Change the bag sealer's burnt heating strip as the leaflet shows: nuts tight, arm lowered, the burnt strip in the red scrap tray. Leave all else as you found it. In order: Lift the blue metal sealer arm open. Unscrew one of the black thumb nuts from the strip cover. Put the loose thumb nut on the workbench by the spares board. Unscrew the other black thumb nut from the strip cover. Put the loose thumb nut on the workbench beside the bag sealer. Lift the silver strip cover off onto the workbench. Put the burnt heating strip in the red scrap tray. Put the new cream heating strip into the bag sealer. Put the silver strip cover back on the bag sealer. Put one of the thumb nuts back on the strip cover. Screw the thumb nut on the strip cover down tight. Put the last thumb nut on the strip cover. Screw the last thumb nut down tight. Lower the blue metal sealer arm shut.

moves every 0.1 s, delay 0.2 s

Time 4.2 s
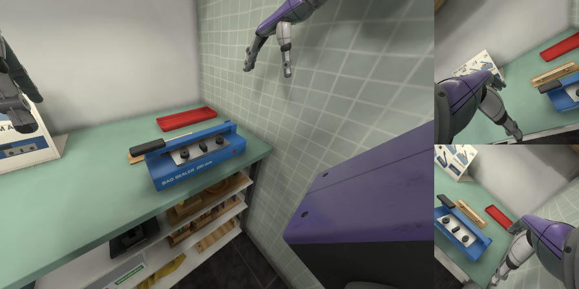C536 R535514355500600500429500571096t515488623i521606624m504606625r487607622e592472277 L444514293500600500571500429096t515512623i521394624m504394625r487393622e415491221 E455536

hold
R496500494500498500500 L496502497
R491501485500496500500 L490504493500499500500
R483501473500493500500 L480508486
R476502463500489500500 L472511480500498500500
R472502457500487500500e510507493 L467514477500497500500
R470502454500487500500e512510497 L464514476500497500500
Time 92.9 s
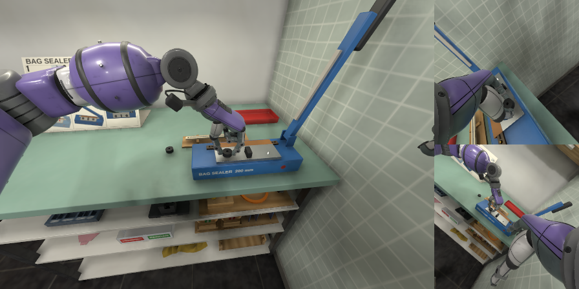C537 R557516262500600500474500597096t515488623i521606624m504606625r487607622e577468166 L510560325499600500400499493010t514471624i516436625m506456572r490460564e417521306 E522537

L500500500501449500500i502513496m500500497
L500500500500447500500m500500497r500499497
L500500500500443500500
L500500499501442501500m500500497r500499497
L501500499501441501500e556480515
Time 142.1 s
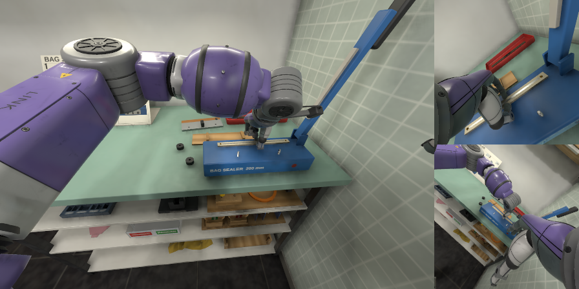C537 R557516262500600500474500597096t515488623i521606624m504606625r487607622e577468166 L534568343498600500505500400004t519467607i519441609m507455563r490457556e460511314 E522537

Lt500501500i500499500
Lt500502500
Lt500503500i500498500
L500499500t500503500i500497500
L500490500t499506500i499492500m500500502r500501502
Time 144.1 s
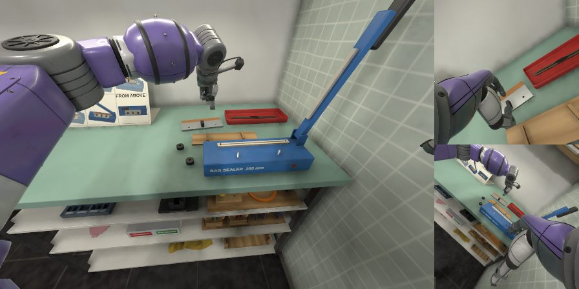C537 R557516262500600500474500597096t515488623i521606624m504606625r487607622e577468166 L495553383499600499516500401015t518474607i517432608m507456574r490460566e440510312 E522537

L488524513501499500500e497511502
L495520505
L500511500
hold
hold
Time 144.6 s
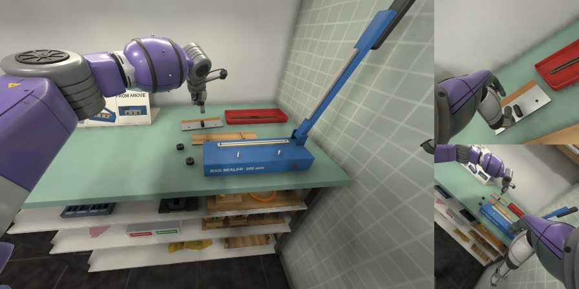C537 R557516262500600500474500597096t515488623i521606624m504606625r487607622e577468166 L487562392500600500519500402015t518474607i517432608m507456574r490460566e438515313 E522537

hold
Lt500501501i500499502
Lt500506508i498492510
Lt501520516i497478516
Lt501531515i499470513
Lt499530508i501476505
Lt498520501i501485499
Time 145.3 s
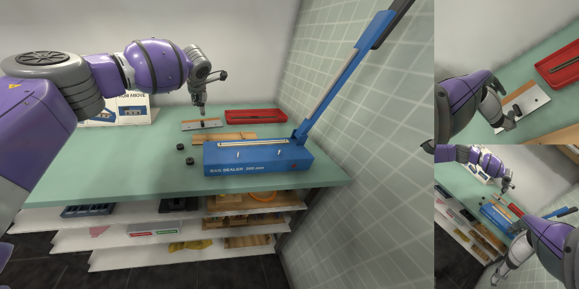C537 R557516262500600500474500597096t515488623i521606624m504606625r487607622e577468166 L487562392500600500519500402035t518486619i514416622m507456574r490460566e438515313 E522537

Lt497509499
hold
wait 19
L500502500t500495501i500512502
L500505500500499500500t500489501i500518502
L500507500t500488501i500517501
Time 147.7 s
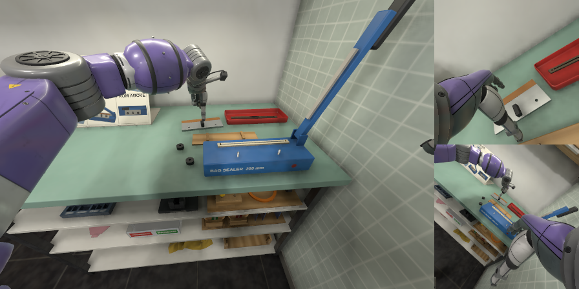C537 R557516262500600500474500597096t515488623i521606624m504606625r487607622e577468166 L487562392500600500519500402071t515512623i515395623m507456574r490460566e438515313 E522537

L500507500t500487500i500513500
L500507500500499500500t499487500i500512500
L500507500t499487500i500506500
L500509500t500487500i500505500
L500512500t500499500
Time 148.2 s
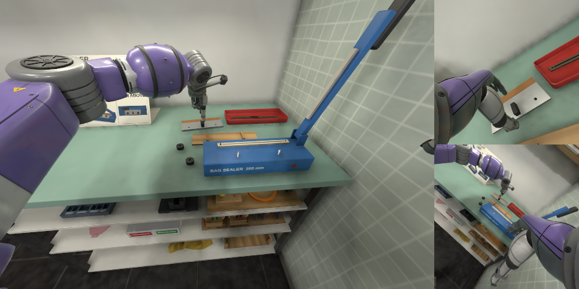C537 R557516262500600500474500597096t515488623i521606624m504606625r487607622e577468166 L487566392500600500520500402040t515493624i515420625m507456574r490460566e438516313 E522537

L500514500t501496500i501508500m500500499r500500499
L500515500t500499500i500504500m500500501r501500500
L500513500t500492500i500508500
L500511500t500489500i500511500
L500507499t500489500i500511500
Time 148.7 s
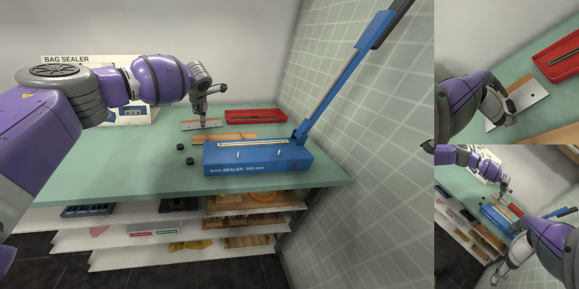C537 R557516262500600500474500597096t515488623i521606624m504606625r487607622e577468166 L487572392500600500521500402028t515485624i516427625m507456574r490460566e438519314 E522537

Lt500489500i500502500r499500500
Lt500500499i500502499
L500499500t500496498i501508497m500500498r500500498
L500491501t501491497i502515496m500500497r500500497
L500480501t501488497i502515496
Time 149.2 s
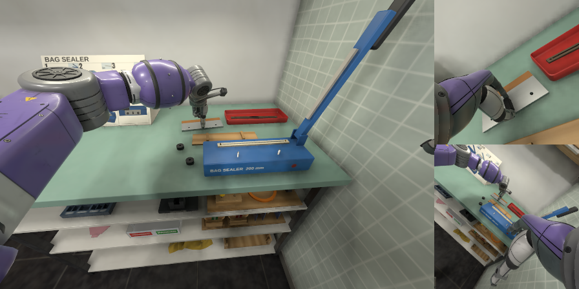C537 R557516262500600500474500597096t515488623i521606624m504606625r487607622e577468166 L487574392500600500520500402016t515475624i515433626m507456575r490460566e438521314 E522537

L501465500t501486497m500500497r500500497e503483499
L502456498m500500497r500500497e503479498
L508455489m500500497e502477496
L515463479500501500500m500500497r500500497
L524477467500502500500
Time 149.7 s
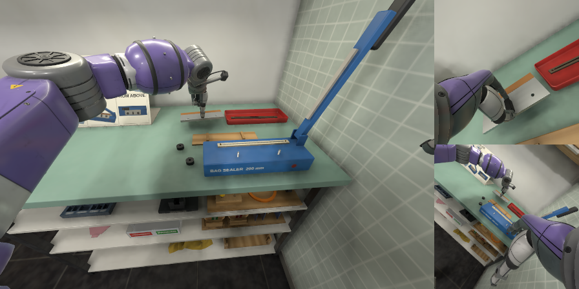C537 R557516262500600500474500597096t515488623i521606624m504606625r487607622e577468166 L487560391500600500520500402015t515476624i515436625m507456570r490460561e438515313 E522537

L530491459499502500500m500500497r500499497
L533498455499502500500
L533499456500503500500m500500497r500499498e506491499
L533499455500503500500
L533499455499503500500t502486497m500500497r500499499
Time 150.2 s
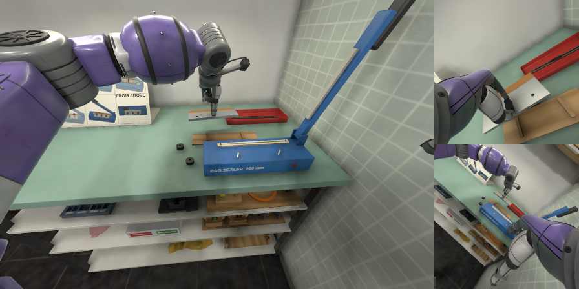C537 R557516262500600500474500597096t515488623i521606624m504606625r487607622e577468166 L501552372500600500517500401015t515476624i515436625m507456566r490459557e438509312 E522537

L533500455
L533499456499502500500e520491500
L534499454500503500500e524491500
L533498455500503500500e527490499
L532499456499503500500
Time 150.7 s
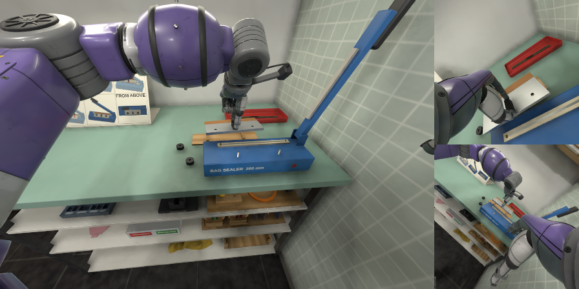C537 R557516262500600499474501597096t515488623i521606624m504606625r487607622e577467166 L518552349500600500513500401015t515476624i515436625m507456563r490458556e445505312 E522537

L529500461
L520503472500501500500
L513505482500501500500
L505504493
hold
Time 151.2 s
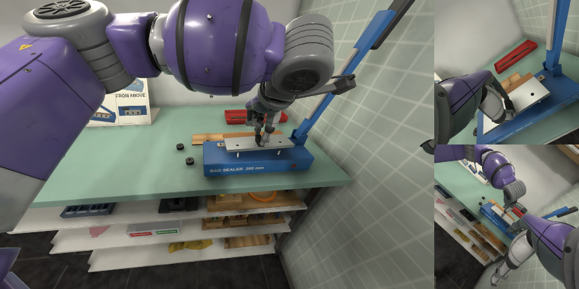C537 R557516262500600500474500597096t515488623i521606624m504606625r487607622e577468166 L532553330500600500509500400015t516476624i515436625m507456563r490458556e458502311 E522537

L500500500
hold
hold
L500500501503501501500
L500501501506502501500
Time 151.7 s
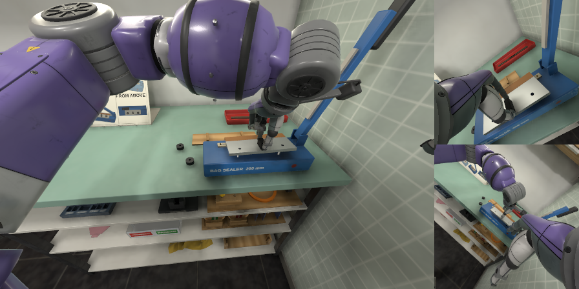C537 R557516262500600500474500597096t515488623i521606624m504606625r487607622e577468166 L533554329500600500509500400015t516476624i515436625m507456563r490458556e460502311 E522537

L500502500506501501500
L500502500505500501500
L500503500
L500504500
L500507500
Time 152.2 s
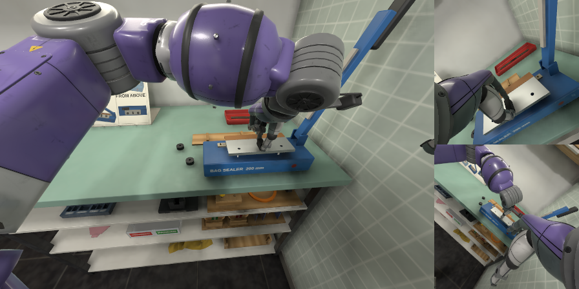C537 R557516262500600500474500597096t515488623i521606624m504606625r487607622e577468166 L533555329498600508507508401015t516476624i515436625m507456563r490458556e461502311 E522537

L500508500e502501500
L500509500
L500507500
L500505500t500486497m500499500r500499499
hold
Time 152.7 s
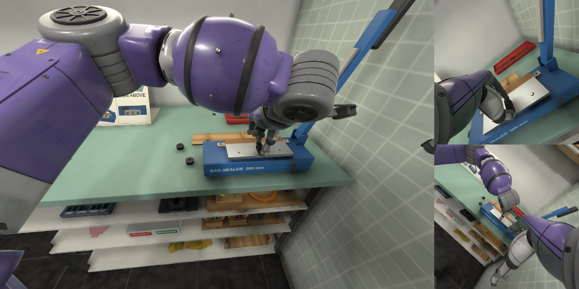C537 R557516262500600500474500597096t515488623i521606624m504606625r487607622e577468166 L533559329498600508507508401015t516476624i515436625m507456563r490458556e461503312 E522537

hold
hold
L499500500t500493498i501507498
L499501500t501500500i500501500
Lt500501500i500499500
Lt500501500i500498500
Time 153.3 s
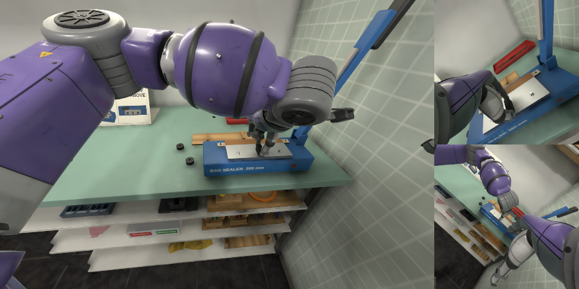C537 R557516262500600500474500597096t515488623i521606624m504606625r487607622e577468166 L533560329498600508507508401015t515476624i515436625m507455563r490457555e461504312 E522537

Lt500502500i500498500
L500499500t500503500i500497500
L500490500t500506500i500492500m500501504r500502504
L496482500t500502500i500496500m500501506r500503506
L480481502499500500500t500499500i500497500r500502508
L464487504498499500500m499500506e462493498
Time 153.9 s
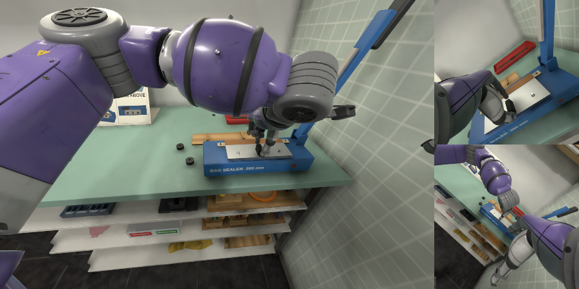C537 R557516262500600500474500597096t515488623i521606624m504606625r487607622e577468166 L533557329498600508507508401024t515481624i515429625m507456565r490458557e461504312 E522537

L452494505498498500500m499500506r500500504e452498497
L449498505498498499500r500500503e450504495
L448500505497498499500e447507492
L447499506497497500500e446506488
L447500505497497500500m500500501
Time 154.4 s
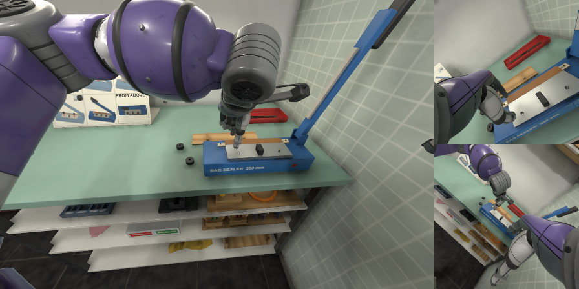C537 R557516261500600500474500597096t515488623i521606624m504606625r487607622e577468166 L512553331499600505510505401022t515479624i515427625m506456573r490459565e442502310 E522537

L449502505497498500500
L452510505498498500500
L459520504498498500500
L475531502
L491536501e492514498
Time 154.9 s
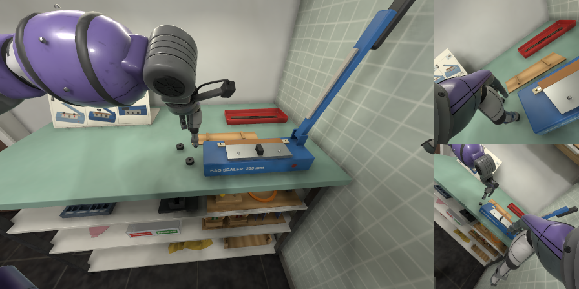C537 R557516262500600500474500597096t515488623i521606624m504606625r487607622e577468166 L486556334500600501514501401022t515479624i515427625m506456574r490459566e415509302 E522537

L499531500e500509502
L500520500e502506502
L500509500e501503501
hold
hold
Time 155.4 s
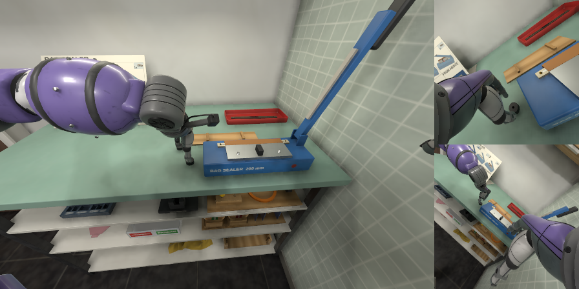C537 R557516262500600500474500597096t515488623i521606624m504606625r487607622e577467166 L481570334500600500514500401022t515479624i515427625m506456574r490459566e410516300 E522537

hold
L500508500
L500516500t500498500i500503500
L500518499t500492500i500508500
L501514499t500497500i500504500
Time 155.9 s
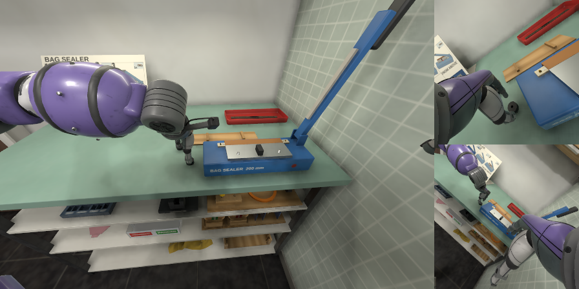C537 R557516262500600500474500597096t515488623i521606624m504606625r487607622e577468166 L481572334500600500514500401022t515479624i515427625m506456574r490459566e410516300 E522537

L500508500t500494499i500505499m500500499r500500499
L500503500t500499500i500502500m501500500r500501500
Lt500497500i500504500m500500501
L500499500m500500501
L500490500t500496500i500504500
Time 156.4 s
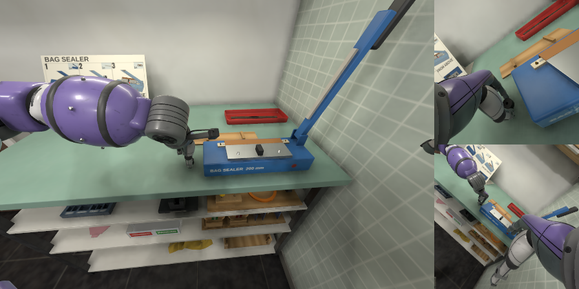C537 R557516262500600500474500597096t515488623i521606624m504606625r487607622e577468166 L481577334500600500514500401013t515473624i515434625m507457574r490460566e410519301 E522537

L500479500t500498499i500503499
L500465500t500493498i501508497m500500498r500499498e499484496
L503456500500499500500t501488497i502512496m500500497r500500497
L514456498500494500500m500500497r500500497
L528464495500489500500m500500497r500500497
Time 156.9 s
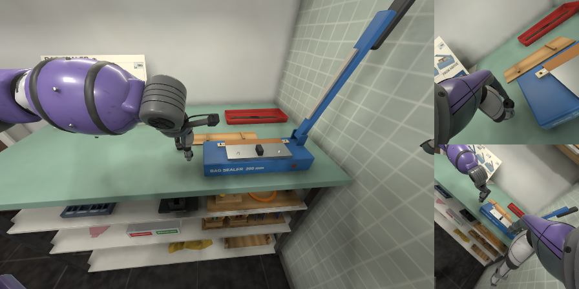C537 R557516262500600500474500597096t515488623i521606624m504606625r487607622e577468166 L481567334500600500515500401011t515472624i516436625m506456574r490460565e410516300 E522537

L540478493500485500500t501488497i501511497m500500497r500500497e553473520
L546490492500483501500m500500497r500500497
L548496491500482501500m500500497r500500497
L548498491500482500500
L545501491500483500500m500500497r500499497e560489505
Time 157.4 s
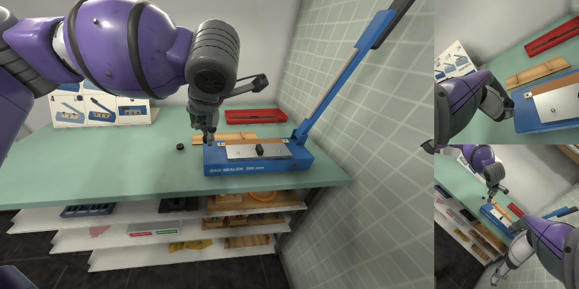C537 R557516262500600499474501597096t515488623i521606624m504606625r487607622e577468166 L499553331500600500537500407010t515471624i515436625m506456569r490460560e430503307 E522537

L540504493500485500500e553486498
L526509495500490500500m500500497r500499498e535491497
L511513498
L502510500500499499500m500499498r500499499
hold
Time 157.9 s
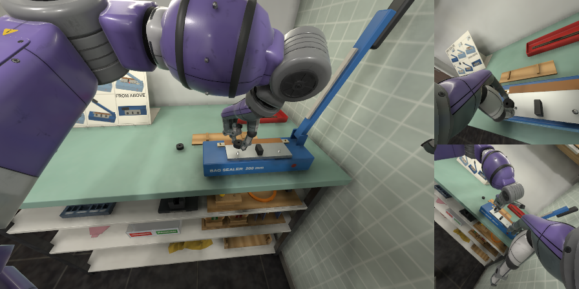C537 R557516262500600500474500597096t515488623i521606624m504606625r487607622e576468166 L518555327499600500559500419010t515471624i515436625m507456565r490459557e458498310 E522537

hold
hold
L500503501
L500506501
L500507501
L500506500
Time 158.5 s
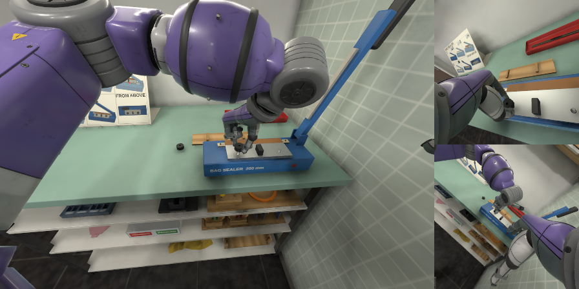C537 R557516262500600500474500597096t515488623i521606624m504606625r487607622e577468166 L518557327500600500559500420010t515471624i515436625m507455563r490458556e459499310 E522537

L499504500
hold
hold
L500501500500523500500
L500501500500547500500e462502500
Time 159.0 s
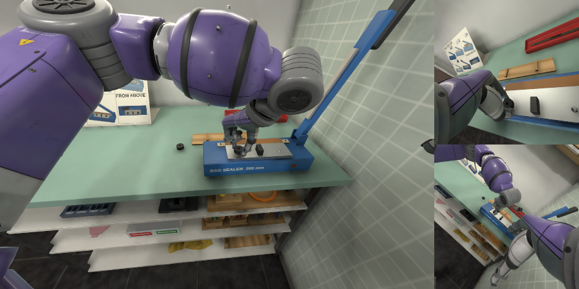C537 R557516262500600500474500597096t515488623i521606624m504606625r487607622e577468166 L518560328500600500559500419010t515471624i515436625m507455563r490458556e459501311 E522537

L500501500500558500500
L500501500500559500500e444510496
L500501500500558500500
L500501500500558499500e450517491
L499501500500556499500
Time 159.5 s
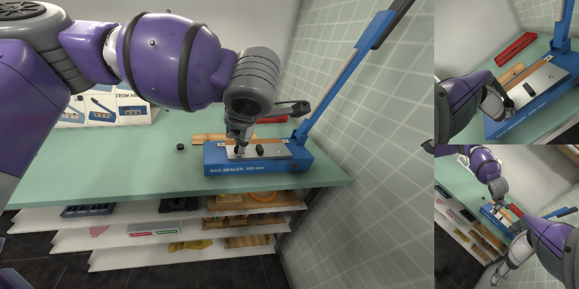C537 R557516262500600500474500597096t515488623i521606624m504606625r487607622e577468166 L518560328499600500491500400010t516471624i515436625m507455563r490458556e441503310 E522537

L499501501500554499500
L500501501500551499500
L500500501500549499500t498489497m500500499r500499500
L500500501500549499500e502523505
L500501501499549500500e513532511
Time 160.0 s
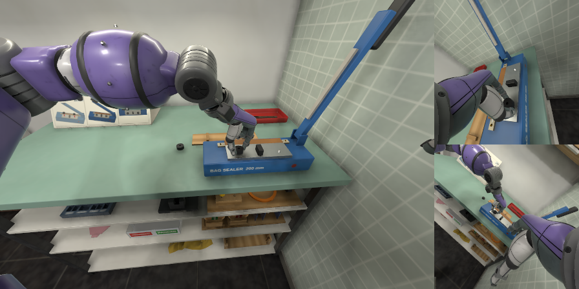C537 R557516262500600500474500597096t515488623i521606624m504606625r487607622e577468166 L518560328499600500413499451010t517471624i515436625m507455563r490458556e422512307 E522537

L500501501499550500500t499492498i502509498
L500501500499541499500t500497499i501503499
L500501500500524499500t500501500i500499500
L500501500500492500500t500501500
L500501500500463501500t500502500i500498500e479488491
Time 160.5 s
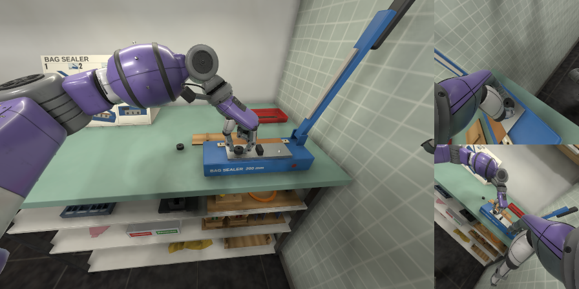C537 R557516262500600500474500597096t515488623i521606624m504606625r487607622e577468166 L518560327500600500405500532011t517471624i516436625m507455562r490457556e429524311 E522537

L500500499500450500500t500502500i500498500
L500499499500449499500t500504500i500497500
L501499500500450499500t500503500
L501499500500451500500t500502500m500500502r500501501
L501499499500449500500t499501500i500499500m500501506r500502505e516493506
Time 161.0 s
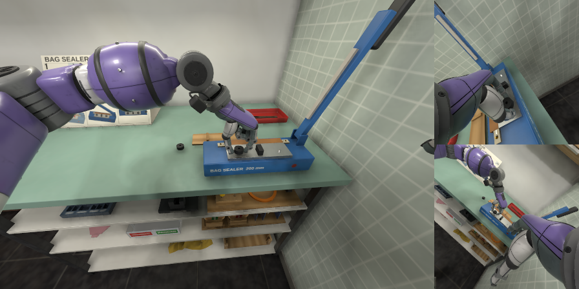C537 R557516262500600500474500597096t515488623i521606624m504606625r487607622e577468166 L518560327499600500402499479016t517474624i515432625m507455562r490457556e422519308 E522537

L500499500501445500500i500499500r500501505
L500500500501442500500m500500506r500501505
L501499500501442500500m500500506r500501505e548480510
L501500500500442501500t499497500i500504500m500500506r500501505e553478507
L501500500500442501500t499496500i500505500e558480503
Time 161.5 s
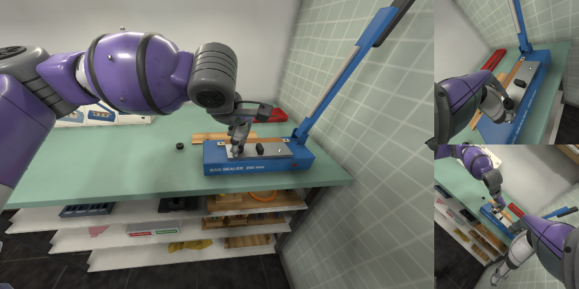C537 R557515261500600500474500597096t515488623i521606624m504606625r487607622e577468165 L518559327500600499460500408018t516477624i515430625m507456569r490459561e432513311 E522537

L500501499500447502500e553477497
L500499500500460501500t500496500i500505500e538476493
Lt500497500i499500500
L500500499500516501500t500499500i500499500
L500500499500544501500t501497499i501505498m500500499
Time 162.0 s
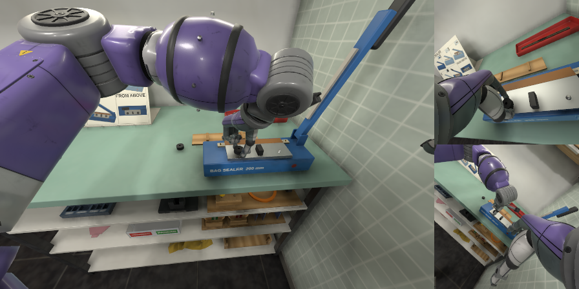C537 R557516262500600500474500597096t515488623i521606624m504606625r487607622e577468166 L518560328501600500550500414012t515473624i515434626m507456574r490460566e456502312 E522537

L499500500500557500500t501493498i502511497m500500497r500500497
L499500500499558500500t501488497i502515496
L500500500499559500500t500488497i502513497m500500497r500500497
L500500499500559500500m500500497r500500497e450519491
L499499499500555499500m500500497
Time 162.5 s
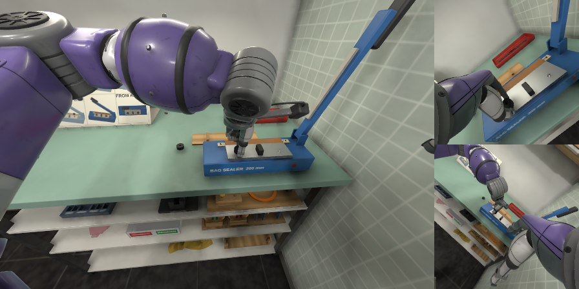C537 R557516262500600500474500597096t515488623i521606624m504606625r487607622e577468166 L518560327500600500487500401011t516472624i516436625m507456572r490460564e440505311 E522537

L499500500500553499500m500500497r500500497
Re499500500 L500500501499551499500m500500497r500499497e482515495
L500500501499549499500
L500499501499550499500m500500497r500499497e505522506
L500500501499552499500
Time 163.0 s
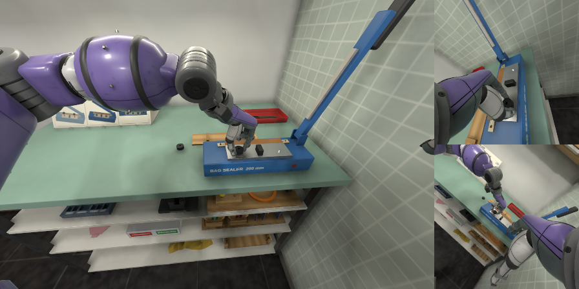C537 R557516262500600500474500596096t515488623i521606624m504606625r487607622e577468166 L518560327499600500410499456010t516471624i516436625m507456568r490459559e422514307 E522537

L500500501499549499500t499494498i500507498m500500499r500500499
L500500500500537499500t500499500i500501500m500500501r500500501
L500500500500512499500t499501500i500499500m500500502r500500502
L500500501500479500500t499501500i500498500
L500500501500456500500t499502500i500498500e475487489
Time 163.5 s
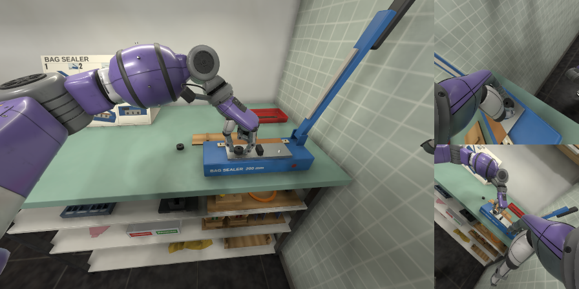C537 R557516262500600500474500597096t515488623i521606624m504606625r487607622e576468166 L518560327500600500407500536011t517472624i515435626m507456565r490458557e429523312 E522537

L500499500500450500500t499503500i500497500
L500499499500451499500t500503500i500497500
L501500499500452499500i500497500m500500501
L500500499500451499500m500500504r500501504
L501500500500449500500t500501500m499500505r500501505e520494508
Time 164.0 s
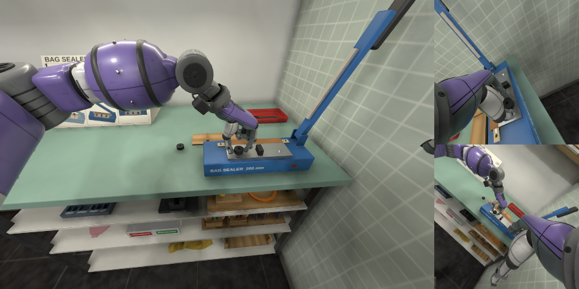C537 R557516262500600500474500597096t515488623i521606624m504606625r487607622e577468166 L518560328499600500404499473016t516475624i516431626m507456567r490458559e422518308 E522537

L501500500500444500500t499501500m499500505r500501505
L501500500500442500500r500500504e545487512
L501499500500442500500i499500500m500500502e550476508
L500500500500441501500t500495500i500506500m500500502r500500502
L500500500500441502500e557478501
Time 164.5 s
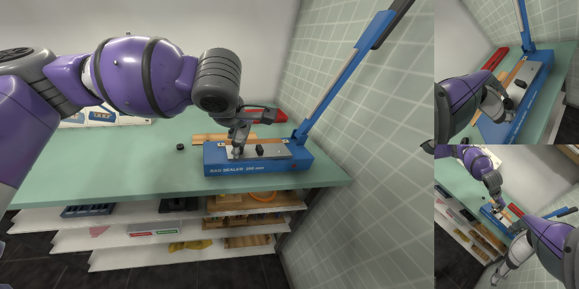C537 R557516262500600500474501597096t515488623i521606624m504606625r487607622e577467166 L518560327501600500465500406019t515477624i516429626m506456573r490460564e433513311 E522537

L500500500500449502500i500507499
L500499500500464501500t500496500i500502499
L500500499500492501500t500497499i500505498m500500499r500500499
L500500499500526501500t501492498i501510498m500500497r500500497
L499500500500549501500t501489497i502514496
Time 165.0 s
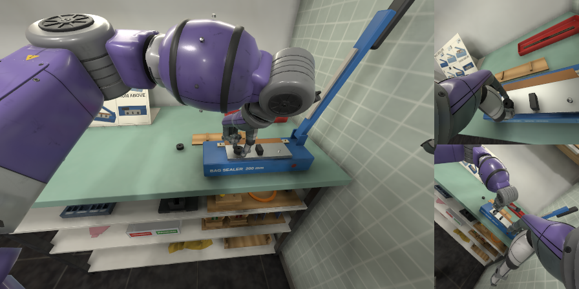C537 R557516262500600500474500597096t515488623i521606624m504606625r487607622e576467166 L518560328501600500553500415012t515472624i515434625m506456574r490460566e457505312 E522537

L499500499499558500500m500500497r500500497e445508497
L500500499499558500500t500488497i502513496m500500497r500500497
L500500499500559500500m500500497e446515491
L499500499500558499500m500500497r500500497
L499500500499556499500m500500497r500500497
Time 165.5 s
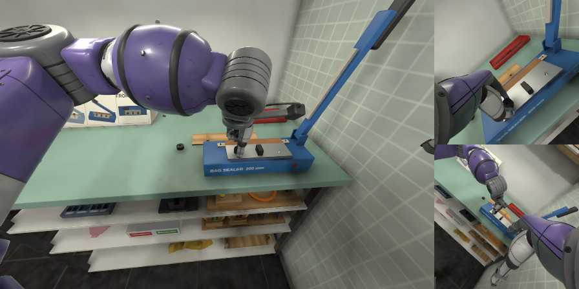C537 R557516262500600500474500597096t515488623i521606624m504606625r487607622e577468166 L518560327499600499480499402010t516471624i516436625m506456571r490459562e438509311 E522537

Re499500500 L499500500499554499500e475515493
L500500500500551499500m500500497r500499497
L500500501500549499500
L500500501499551499500m500500497e510526508
L500500501499553500500t499491497i501511497r500499499
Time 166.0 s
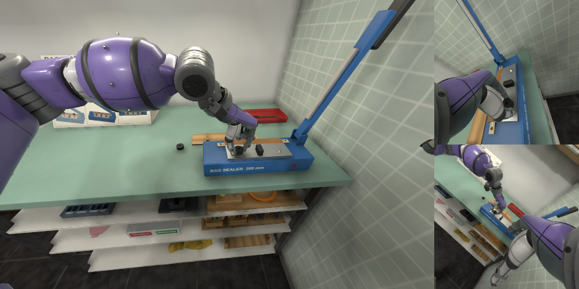C537 R557516262500600500474500597096t515488623i521606624m504606625r487607622e576467166 L518560327499600500407499462010t516471624i516436625m506456566r490459558e422516308 E522537

L500500501499544499500t499496499i500505499m500499500
L500500501499531499500t499500500i500499500m500500502r500500501
L500500501499516500500t499501500r500501501
Lt499502500i501498500
L501500500t499502500i500499500
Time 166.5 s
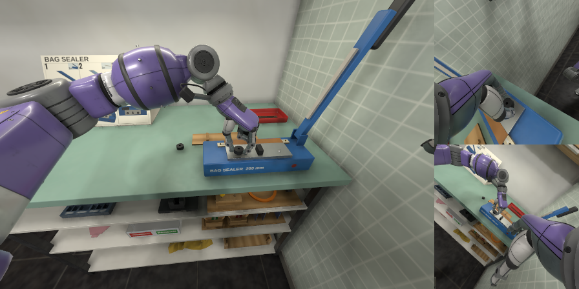C537 R557516262500600500474500597096t515488623i521606624m504606625r487607622e576467166 L518560327500600500408500539011t517472624i515435625m506456564r490458556e430525312 E522537

Lt499503500i500497500
hold
L500500500500499500500t500502500
L500500500500482500500t500501500i500499500m500500504r500501504
L500500500500459500500m500500506r500501506
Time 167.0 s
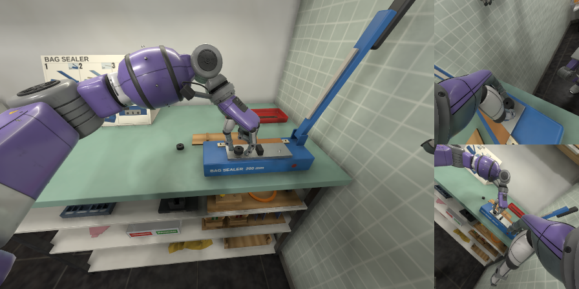C537 R557516262500600500474500597096t515488623i521606624m504606625r487607622e576467166 L518560327500600500410500543016t516475624i515431625m506456566r490459557e432526313 E522537

L499499499500448500500t499501500i500499500m500500506
L500499499500447500500m500500502r500500505e479484490
L500500500500449500500m500500502
L501500500500450499500m500500502
L501500499500449499500r500500501
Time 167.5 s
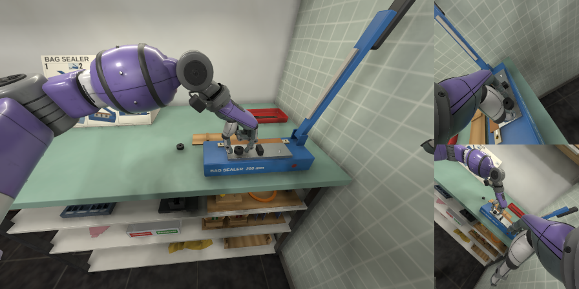C537 R557516262500600500474500597096t515488623i521606624m504606625r487607622e577468166 L518560327499600500402499479018t515476624i515430625m506456572r490460564e423522309 E522537

L501500499500446500500m500500502
L501500500500443501500
L500500501501441501500e551484511
L500500500501442501500t500496500i500504500
L500500499500442501500t500495500i500505500e555476502
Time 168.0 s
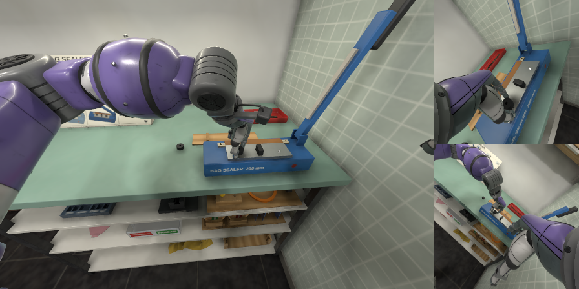C537 R557516262500600500474500597096t515488623i521606624m504606625r487607622e576467166 L518560327500600499460499408019t515477624i515429625m506457574r490460566e432515312 E522537

L501500499500447501500e552465494
L500499500500459502500t500496500i500505500e539468491
Lt500496500i500501500
L499499500500515501500t500499500i500502500
L500500499500544500500t500495498i500506498m500500499r500500499
